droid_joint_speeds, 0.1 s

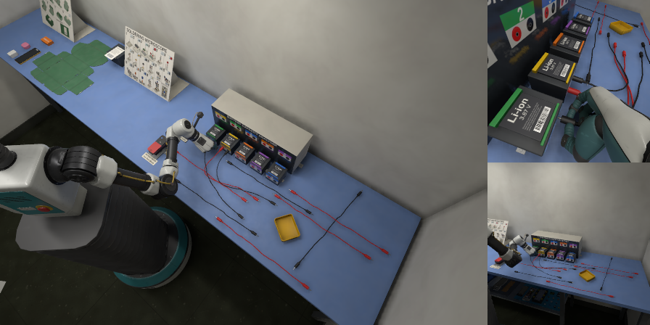R joints 0 32 90 -2 -96 140, 360 -540 25, 39 -14 -91, -66 -73 -17, 0, tips 16 36 105, 19 58 109, 6 45 63, -10 43 56, -22 42 51. Torso joints 442. Base. Camera -419 -709 1207, 49 0 -87, -5 -100 -3

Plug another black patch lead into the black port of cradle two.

[0.08, -0.01, -0.10, -0.01, 0.03, -0.04, 1.00, 0.010, 0.023, -0.016, 0.007, -0.015, -0.019, 0.000, 0.000, 0.000, 0.000, 0.000, 0.000, 0.000, 0.000, 0.000, 0.000, 0.000, 0.000, 0.00]
